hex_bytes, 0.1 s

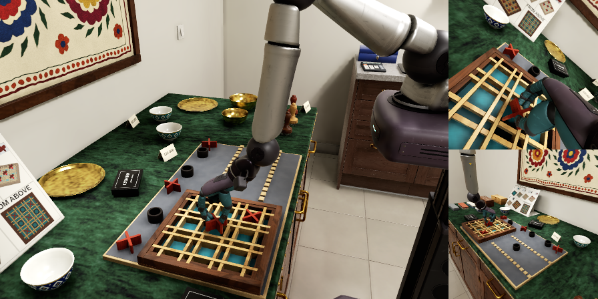R -28 566 710, -1 100 -3, -96 0 29, 18, tips 15 30 124, 23 63 125, 6 62 125, -11 43 56, -22 42 51. Base. Camera 643, 0 46 89, 100 1 0

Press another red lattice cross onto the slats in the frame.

7FC7FC82B800800800F7E800800800800800800800800800800800800800800800800800800
